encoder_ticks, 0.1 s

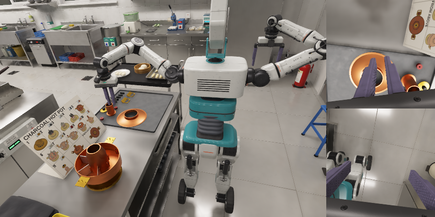R joints -16 115 54 118 -50 106 -131, 300 -309 329, 0 0 -100, 0 -100 0, 128. L joints 138 52 46 101 63 88 28, -124 598 233, 0 0 -100, -21 98 0, 18. Torso joints 377. Base. Camera -1010 -8 859, 79 25 -57, 24 -97 -8
1861,3360,2664,3386,1477,3260,561,128,3616,2643,2567,3193,2764,3049,2372,18,377,0,0,2048

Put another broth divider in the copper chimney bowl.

1861,3361,2664,3386,1477,3259,561,128,3592,2611,2633,3192,2761,3023,2337,18,377,0,0,2048
